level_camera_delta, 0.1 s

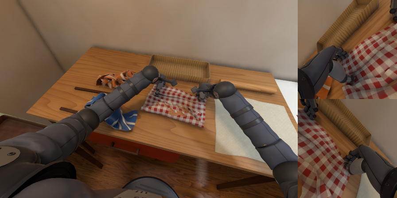R 276 554 438, -1 100 4, 7 -4 100, 0, tips 17 47 121, 22 58 126, 4 54 124, -12 51 121, -27 53 109. L 65 554 505, 0 100 1, -43 1 -90, 68, tips 15 -6 124, 21 -88 126, 4 -88 125, -13 -88 122, -27 -88 109. Base. Head 15 52. Camera 1409, 0 79 62, 100 0 0

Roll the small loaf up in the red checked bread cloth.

R500507499498500500500t501515493i497484494m501497498r500500500l500500500 L500503501500500500499t500499500i500501500m500501500r500501500l500499500 B500500500
